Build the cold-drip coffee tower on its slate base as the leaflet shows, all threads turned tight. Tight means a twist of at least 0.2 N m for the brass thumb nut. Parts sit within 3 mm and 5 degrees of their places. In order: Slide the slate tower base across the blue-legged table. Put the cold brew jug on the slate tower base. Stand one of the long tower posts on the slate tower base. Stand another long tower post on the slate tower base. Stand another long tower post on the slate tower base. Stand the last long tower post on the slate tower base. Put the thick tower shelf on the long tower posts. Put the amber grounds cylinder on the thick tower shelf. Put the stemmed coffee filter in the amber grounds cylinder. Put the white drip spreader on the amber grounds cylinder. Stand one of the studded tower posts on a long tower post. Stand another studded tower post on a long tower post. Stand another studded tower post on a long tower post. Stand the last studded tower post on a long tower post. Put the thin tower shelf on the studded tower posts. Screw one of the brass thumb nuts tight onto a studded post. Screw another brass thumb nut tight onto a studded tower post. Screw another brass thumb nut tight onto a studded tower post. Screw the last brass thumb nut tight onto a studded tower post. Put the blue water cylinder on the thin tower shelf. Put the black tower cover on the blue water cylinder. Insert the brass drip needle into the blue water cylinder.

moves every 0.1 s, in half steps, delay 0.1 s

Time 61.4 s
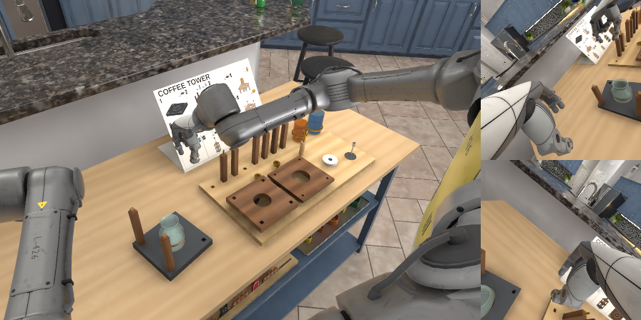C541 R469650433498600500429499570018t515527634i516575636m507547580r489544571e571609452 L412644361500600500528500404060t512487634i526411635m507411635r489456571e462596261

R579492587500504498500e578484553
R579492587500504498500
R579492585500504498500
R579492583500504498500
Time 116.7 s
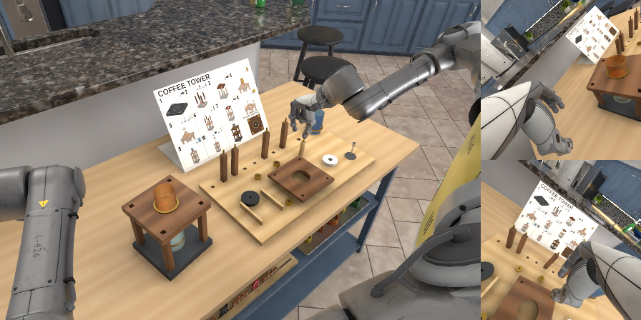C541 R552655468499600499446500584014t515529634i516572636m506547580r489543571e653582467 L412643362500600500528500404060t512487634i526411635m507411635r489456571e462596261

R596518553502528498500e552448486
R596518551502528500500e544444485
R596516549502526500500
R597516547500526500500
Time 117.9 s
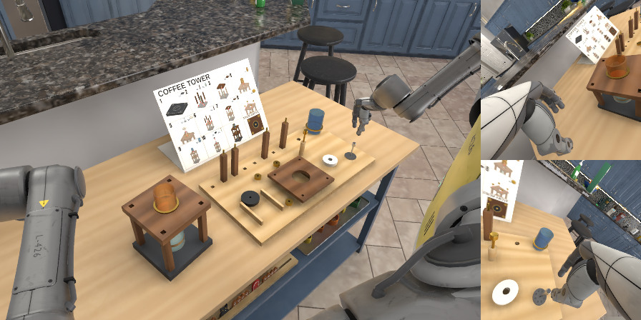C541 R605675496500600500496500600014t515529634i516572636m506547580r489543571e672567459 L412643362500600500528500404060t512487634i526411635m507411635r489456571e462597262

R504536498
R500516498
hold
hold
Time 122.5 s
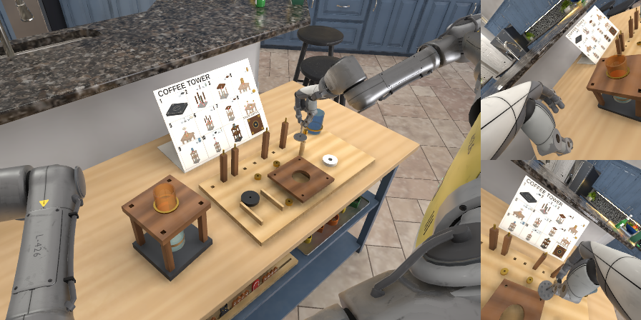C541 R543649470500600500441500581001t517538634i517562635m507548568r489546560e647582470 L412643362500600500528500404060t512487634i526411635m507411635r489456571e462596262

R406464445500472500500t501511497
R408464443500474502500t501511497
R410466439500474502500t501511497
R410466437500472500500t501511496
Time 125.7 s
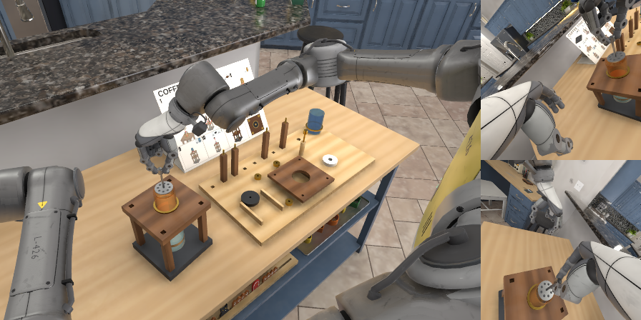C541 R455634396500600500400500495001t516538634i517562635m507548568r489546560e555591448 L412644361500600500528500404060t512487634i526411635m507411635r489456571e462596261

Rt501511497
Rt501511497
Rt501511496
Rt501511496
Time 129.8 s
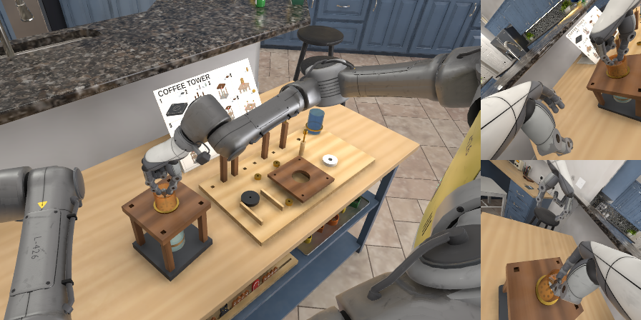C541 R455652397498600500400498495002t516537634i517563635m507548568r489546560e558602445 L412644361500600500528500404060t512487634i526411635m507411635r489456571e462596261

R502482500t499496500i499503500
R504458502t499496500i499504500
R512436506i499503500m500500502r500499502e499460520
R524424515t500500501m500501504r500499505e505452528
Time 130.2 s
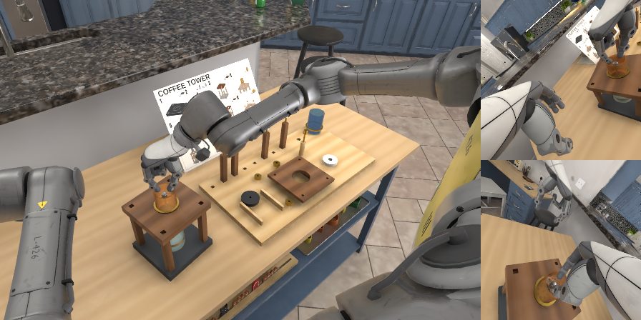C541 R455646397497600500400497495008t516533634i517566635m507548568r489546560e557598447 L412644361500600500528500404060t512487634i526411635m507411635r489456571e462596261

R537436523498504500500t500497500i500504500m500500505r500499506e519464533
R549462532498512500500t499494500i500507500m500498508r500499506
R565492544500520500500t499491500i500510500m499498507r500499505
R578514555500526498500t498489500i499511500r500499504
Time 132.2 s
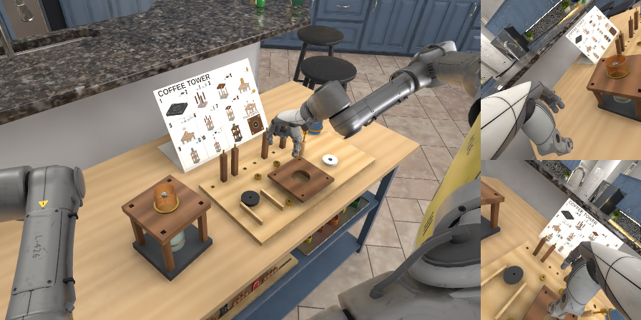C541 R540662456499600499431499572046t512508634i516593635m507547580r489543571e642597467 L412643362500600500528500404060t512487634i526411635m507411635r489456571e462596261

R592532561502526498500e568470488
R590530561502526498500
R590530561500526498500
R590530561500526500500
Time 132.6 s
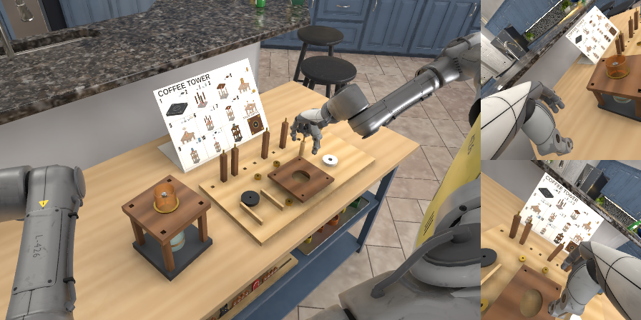C541 R557668468499600500444500583046t512508634i516593635m507547580r489543571e657589464 L412643362500600500528500404060t512487634i526411635m507411635r489456571e462596262

R588530559500526500500
R582530555502528500500e532476489
R572538548502526498500
R563550542500520498500
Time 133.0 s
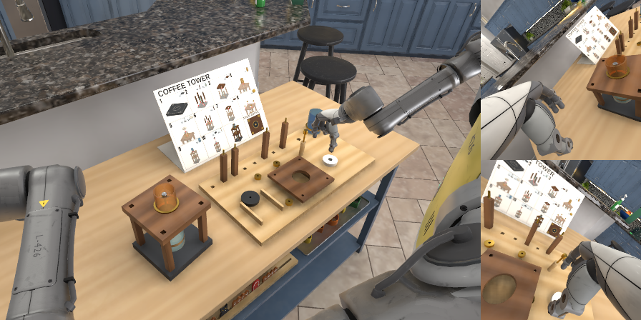C541 R575675480499600500461500592046t512508634i516593635m507547580r489543571e665584462 L412643362500600500528500404060t512487634i526411635m507411635r489456571e462596262

R549562532500512500500
R533570519
R518564509
R508548502
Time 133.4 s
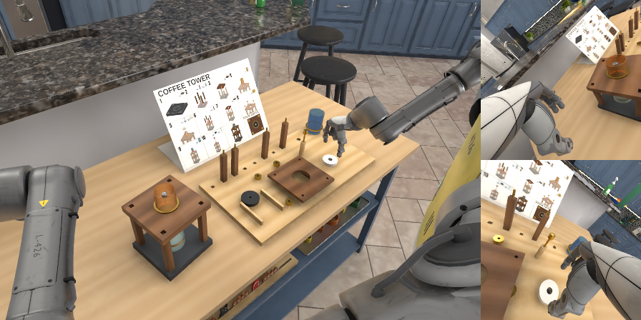C541 R584689486500600499468501595046t512508634i516593635m507547580r489543571e667591458 L412643362500600500528500404060t512487634i526411635m507411635r489456571e462596262

R502526500
hold
R500500496
hold
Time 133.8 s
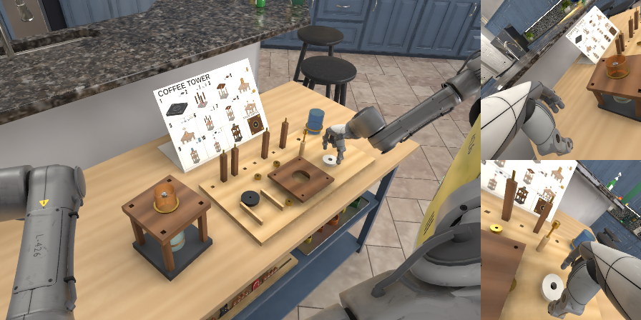C541 R584694487500600500468500595046t512508634i516593635m507547580r489543571e667594458 L412643362500600500528500404060t512487634i526411635m507411635r489456571e462596262

hold
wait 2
R498498496
hold
R500498496
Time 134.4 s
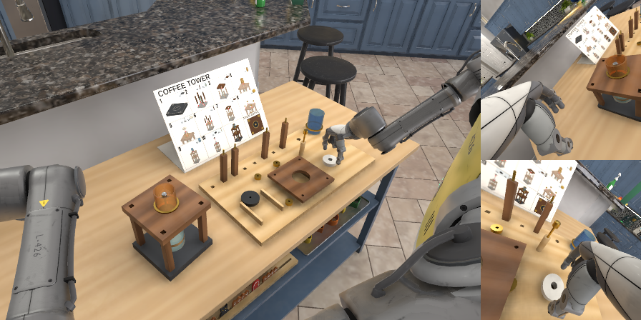C541 R584694486500600500468500595046t512508634i516593635m507547580r489543571e667595458 L412643362500600500528500404060t512487634i526411635m507411635r489456571e462596262

hold
hold
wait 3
R502512500
R502526500i500499500e488520500
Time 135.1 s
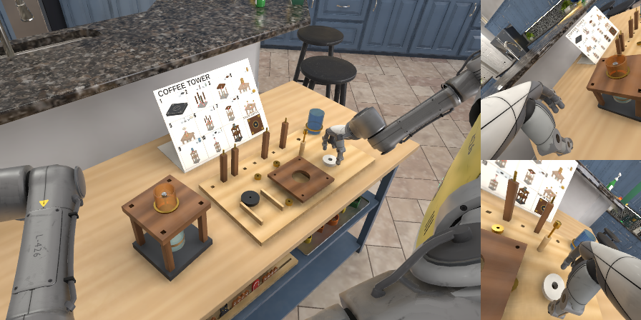C541 R584695486500600500468500595046t512508634i516593635m507547580r489543571e667596457 L412643362500600500528500404060t512487634i526411635m507411635r489456571e462596262

R502530500t500503500i500495500
R500522500
R502510498i500495500
Rt500502500i500495500
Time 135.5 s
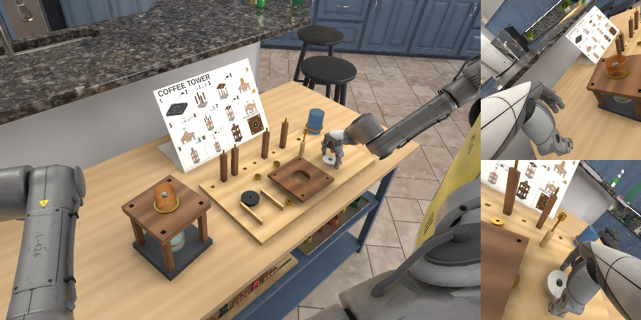C541 R584700487500600500468500595041t512510634i516588635m507547580r489543571e666599457 L412643362500600500528500404060t512487634i526411635m507411635r489456571e462596262

Rt500502500i500495500
R500498498i500495500
Rt500502500i500495500
Ri500495500
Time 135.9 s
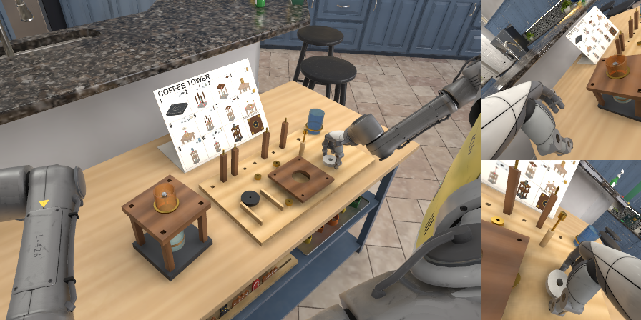C541 R584700486500600500468500595036t512512634i516582636m507547580r489543571e666599457 L412643362500600500528500404060t512487634i526411635m507411635r489456571e462596262

Rt500502500i500494500
Rt500503500i500499500
Ri501496499
Rt500510499i501489498m500500497r500501498
R502494498t501516498i502483496r500500497
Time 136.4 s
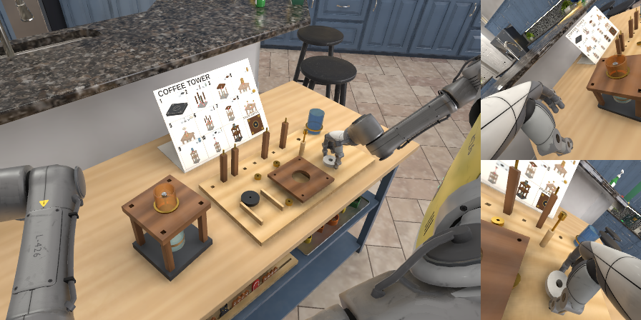C541 R584700486500600500468500595033t512513634i517579635m507547579r489544571e666599457 L412643362500600500528500404060t512487634i526411635m507411635r489456571e462596262

R500474498t501517498i502483497m500500496r500500497
R500450498t501518497i502482496m500500497r500500497
R494430494t501518497m500500497r500500497
R486420488t501518498m500500497r500500497
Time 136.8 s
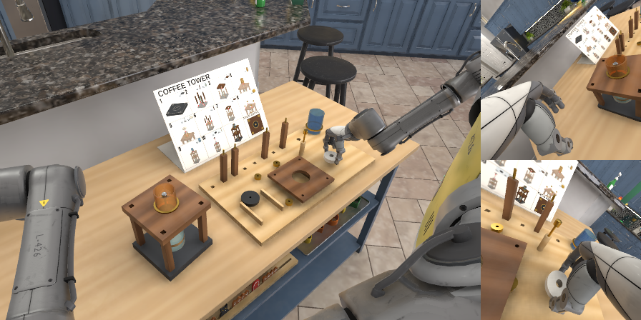C541 R583689486499600500468500595032t513514634i517578635m507547574r489544566e667593458 L412643362500600500528500404060t512487634i526411635m507411635r489456571e462596262

R473422479t501518498m500500497r500501497
R459432469500496498500t501518498m500500497r500501497e479472519
R447446460500484498500t501518498m500500497r500501497
R437458456500474500500t501518498m500500497r500501497
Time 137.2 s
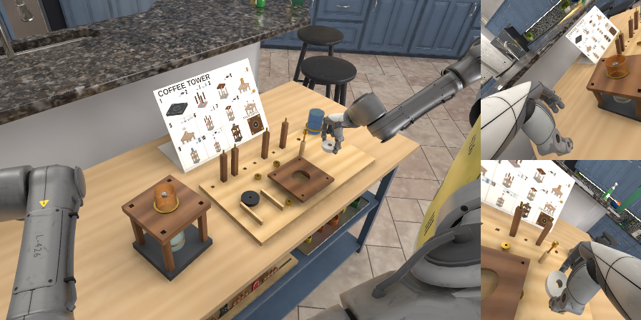C541 R574676479500600500461500592032t513514634i517578635m507547570r489545562e665586462 L412643362500600500528500404060t512487634i526411635m507411635r489456571e462596262

R430464448500470500500t501518498m500501497
R420464441498472500500t501518498r500501499
R416462437498474500500t501518498m500502499r500501499
R414462437500476500500t501518498e437530518
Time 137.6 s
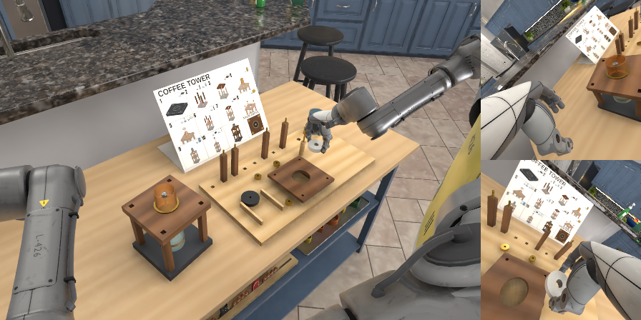C541 R559670469500600500445500584032t513514634i517578635m507548568r489546560e656591464 L412643362500600500528500404060t512487634i526411635m507411635r489456571e462596262

R416464437500476500500t501518498
R414462437500474502500t501518498
R416462437498474502500t501518498
R416462437498476500500t501518498
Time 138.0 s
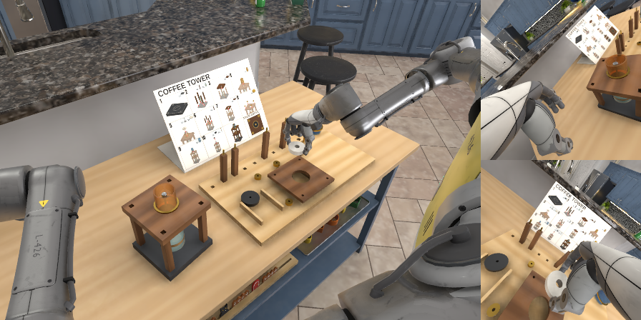C541 R541662456500600500431500572033t513514634i517578635m507549568r489546560e642597467 L412643362500600500528500404060t512487634i526411635m507411635r489456571e462596262

R416462437500476500500t501518498e410520511
R414462437500476500500t501518498e408514509
R414462439500474502500t501518498e406512503
R416462439500474502500t501518498e408508501
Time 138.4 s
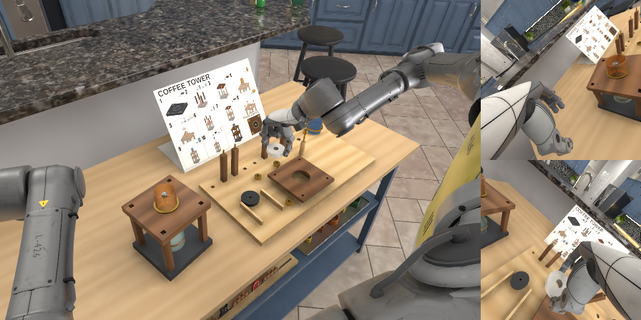C541 R522655443500600500419500559033t513514634i517578635m507549568r489546560e623601469 L412643362500600500528500404060t512487634i526411635m507411635r489456571e462596261

R418462437500476502500t502518498
R418462437498476500500t502518498
R416464439498476500500t502518498
R416462439500474502500t502518498
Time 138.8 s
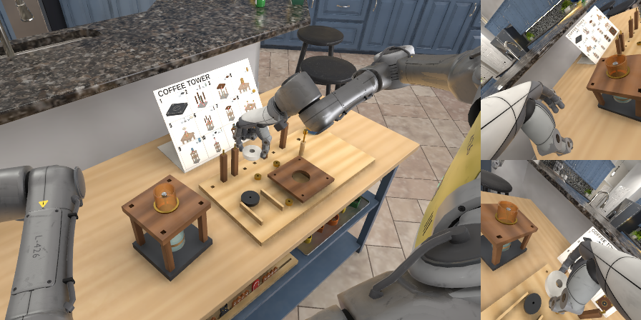C541 R504647430501600500410501543033t513514634i517578635m507549568r489546560e603602467 L412643362500600500528500404060t512487634i526411635m507411635r489456571e462596261

R418462439500474502500t502518498e404484483
R418462439500476502500t502518498e405478481
R416462439500476502500t502518498
R416462437500476502500t502518498
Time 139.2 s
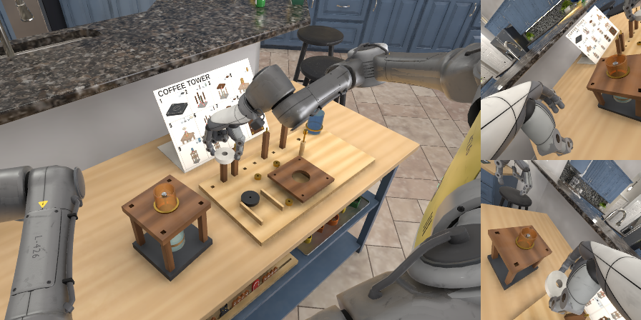C541 R486640418500600500403500526033t513514634i517578635m507549568r489546560e583598463 L412644362500600500528500404060t512487634i526411635m507411635r489456571e462597261

R418462437498476502500t502518498
R420464439498474500500t502518498
R424466446500472502500t502518498
R428472450500472502500t502518498
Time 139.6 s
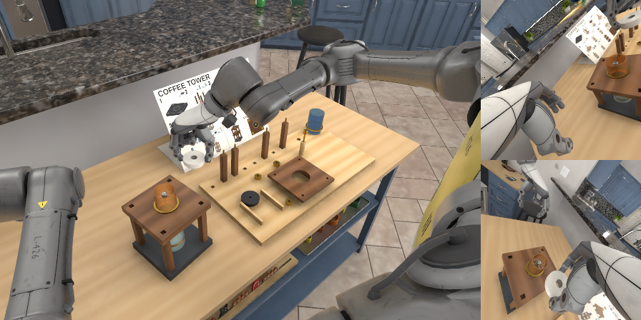C541 R468633405501600500400501507033t513514634i517578635m507549568r489546560e565593456 L412644361500600500528500404060t512487634i526411635m507411635r489456571e462597261

R435496454500478502500t502518498e441486460
R443520460498486502500t502518498e451502458
R465548473t502518498e471524465
R482562487500498504500t502518498
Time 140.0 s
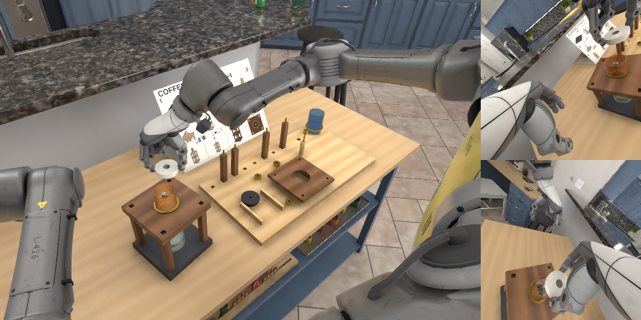C541 R456636396501600500400501495033t513514634i517578635m507549568r489546560e555592448 L412644361500600500528500404060t512487634i526411635m507411635r489456571e463596261

R496558498t502518498
R504542502t502518498
R506522502t502518498
hold
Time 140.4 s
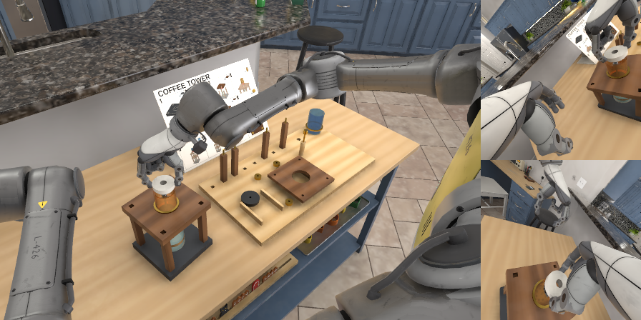C541 R455646396500600500400500495033t513514634i517578635m507549568r489546560e556598446 L412643362500600500528500404060t512487634i526411635m507411635r489456571e462596261

hold
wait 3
R504498502
R506498502
hold
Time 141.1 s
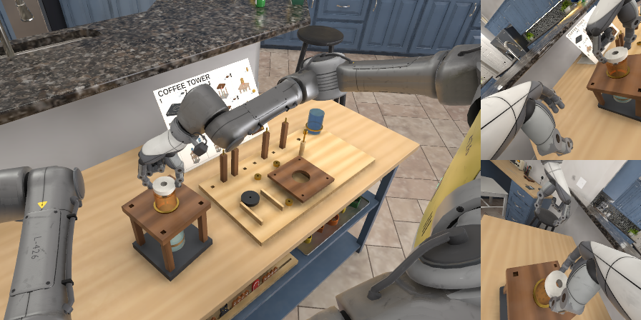C541 R455646396500600500400500495033t513514634i517578635m507549568r489546560e556598446 L412644361500600500528500404060t512487634i526411635m507411635r489456571e462596261

hold
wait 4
R502500502
R500504502500500498500
R498508500
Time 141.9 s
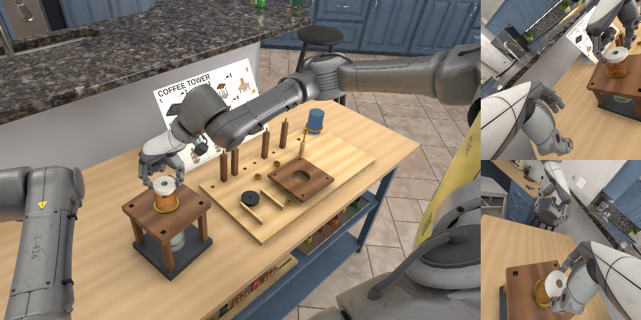C541 R455647396500600500400500495033t513514634i517578635m507549568r489546560e556598446 L412643361500600500528500404060t512487634i526411635m507411635r489456571e462596261

R498508500
R500508500
R504508500
R504510500
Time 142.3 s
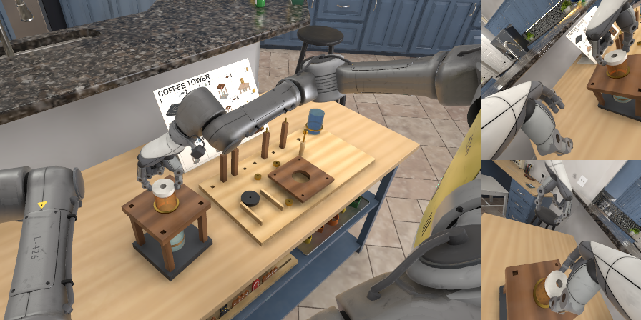C541 R454649396501600500400501495033t513514634i517578635m507549568r489546560e555599445 L412644361500600500528500404060t512487634i526411635m507411635r489456571e462596261

R504508502
hold
hold
hold
R504498502t501510499i500490498
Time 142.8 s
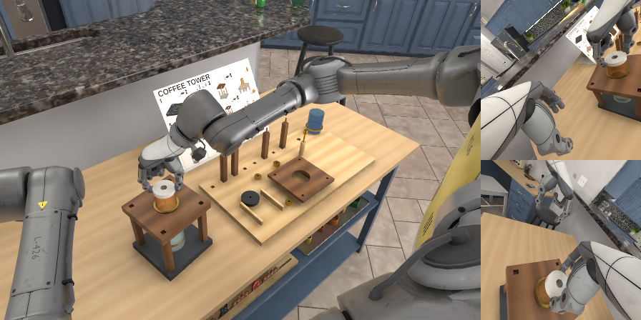C541 R454649396501600500400501495033t513514634i517578635m507549568r489546560e555600445 L412644361500600500528500404060t512487634i526411635m507411635r489456571e462596261

R504496502t500501500i500499500
R502496500t500499500i500501500
R502496500
R504496500t500499500i500501500
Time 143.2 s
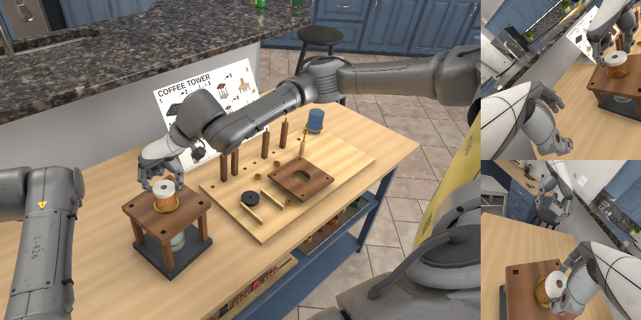C541 R454649396501600500400501495036t512512634i516580635m507549568r489546560e555600445 L412644361500600500528500404060t512487634i526411635m507411635r489456571e462596261

R504492500
R504474500t499496500i500504500
R504452502t499494500i500511500m500499505r500498505
R510434510t499496500m500498508
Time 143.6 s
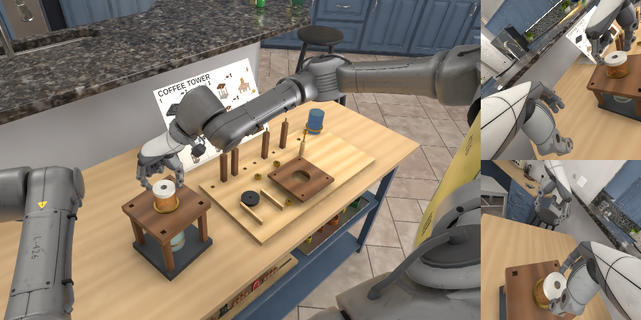C541 R454644396500600500400500495042t512508634i516585635m507549569r489546561e555597446 L412644361500600500528500404060t512487634i526411635m507411635r489456571e462596261

R515428521500502500500t501503500i500496500m500498511r500498510
R521442535500508500500t501508500i500488500e511462526
R527466545500516500500t502511500i500488500m500500504
R532488555500526500500t502510500i500496500
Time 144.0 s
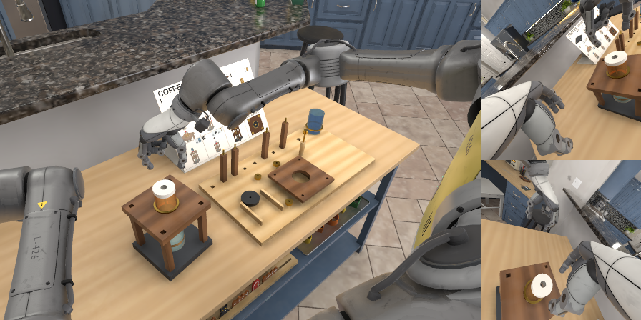C541 R458633403500600500400500501032t513514634i516579636m507547580r489544571e558591451 L412643361500600500528500404060t512487634i526411635m507411635r489456571e462596261

R536504565500532500500t501508500i500496500
R542516575500536498500t501507500
R547520584500536498500t500499500
R551524588500536500500t500505499i501491498m500500499r500500499
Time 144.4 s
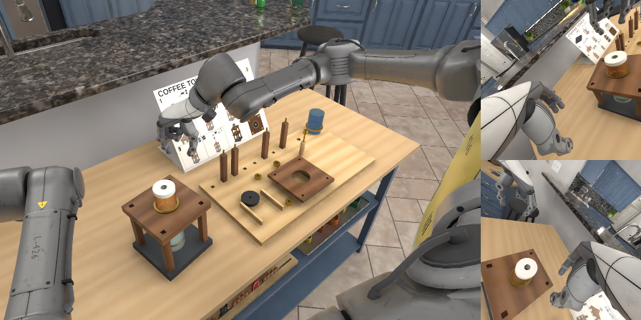C541 R466635418500600500403501526022t514523634i516576636m507547580r489544571e568594457 L412644361500600500528500404060t512487634i526411635m507411635r489456571e463596261

R551524590502536500500t500502500i499499500m500501500r500500501e553512526
R551524590502536500500t501504500r500500501e551508524
R549524588500534500500t500504500i500498500r500499500e547510520
R549526588500534498500t500502500i500501500m500500501r500499500e547512518
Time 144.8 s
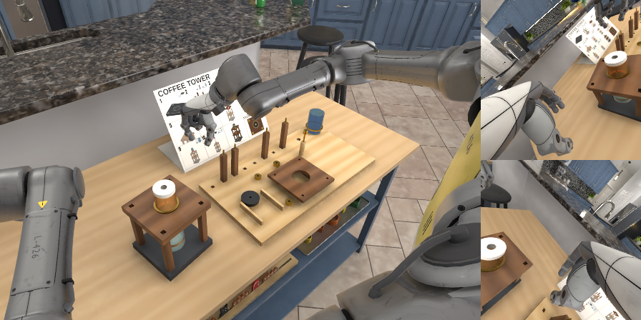C541 R476641437500600499413500550018t515526634i516573635m507547580r489543571e580597462 L412644361500600500528500404060t512487634i526411635m507411635r489456571e463596261

R547524586502536498500r499500500e542512513
R542522573502536500500r500501500e530512507
R534524557500534500500
R529536547500526500500
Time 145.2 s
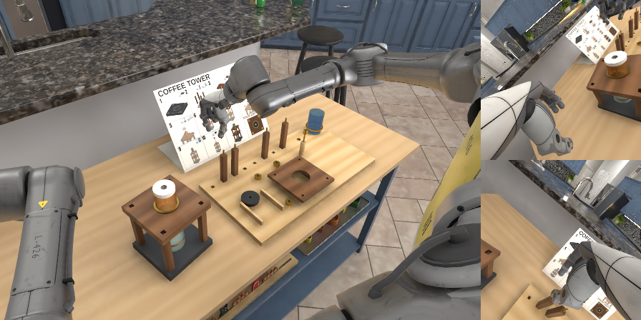C541 R485646453500600499429501571017t515527634i516574635m507547581r489544571e588599465 L412643362500600500528500404060t512487634i526411635m507411635r489456571e462596261

R525550543502516500500
R521562533
R513564520
R508554508
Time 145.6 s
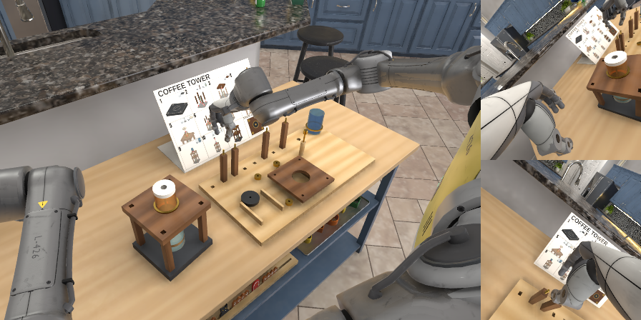C541 R488658460500600500434500575017t515527634i516574635m507547581r489544571e593605463 L412643362500600500528500404060t512487634i526411635m507411635r489456571e462596261

R504536502
R504516500
hold
R502498498
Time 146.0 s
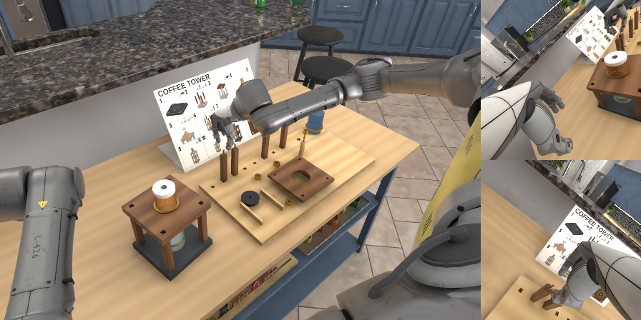C541 R489664461500600500434500575017t515527634i516574635m507547581r489544571e593608462 L412643362500600500528500404060t512487634i526411635m507411635r489456571e462596261

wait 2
R502498500
hold
R500498498
Re492494500
hold
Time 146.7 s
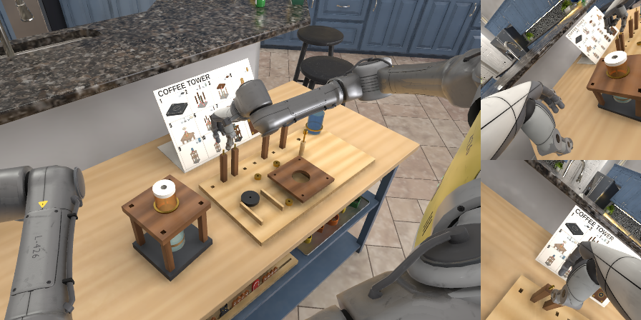C541 R488664460500600500434500575017t515527634i516574635m507547581r489544571e593607462 L412643362500600500528500404060t512487634i526411635m507411635r489456571e462596261

hold
hold
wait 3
R504520500
R504540500
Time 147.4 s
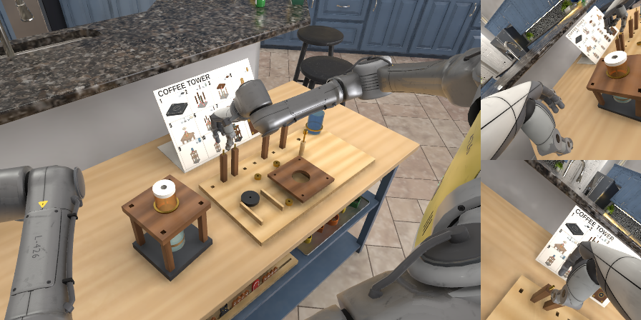C541 R488664460500600500434500575017t515527634i516574635m507547581r489544571e593608462 L412643362500600500528500404060t512487634i526411635m507411635r489456571e463596261

R506554500
R504554500t500501500i500498500
R504546502t501505500i500495500
R504536500
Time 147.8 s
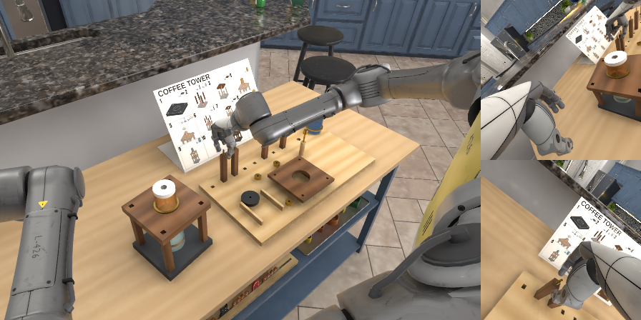C541 R489675461500600500434500575016t515528634i516573635m507547581r489544571e593613459 L412643362500600500528500404060t512487634i526411635m507411635r489456571e463596261

R504520498i500495500
R502506500t500503500i500495500
Rt500503500i500495500
Rt501503500i501495500
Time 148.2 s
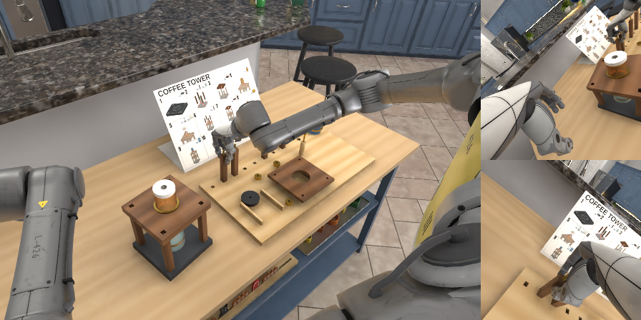C541 R489679461500600500434500575008t516533634i517567636m507547581r489544571e593615458 L412643362500600500528500404060t512487634i526411635m507411635r489456571e463596261

Rt501504500i501494500
Rt500504499i501495498m500500499
Rt501512496i502488495m500500497r500500497
Rt502520493i503481492m500500496
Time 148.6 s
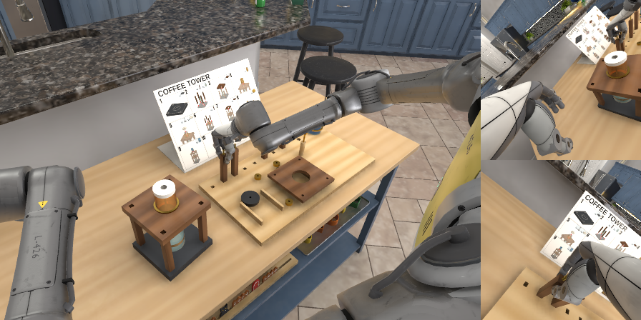C541 R489679461500600500434500575006t516534634i517564636m507547580r489544571e593615458 L412643361500600500528500404060t512487634i526411635m507411635r489456571e463596261

R502494498t502521493r500500497
R502474498t502521493i503480492m500500497r500500497e494482510
R502448500t502520493m500500497r500500497
R502424500t502520493m500500497r500500497
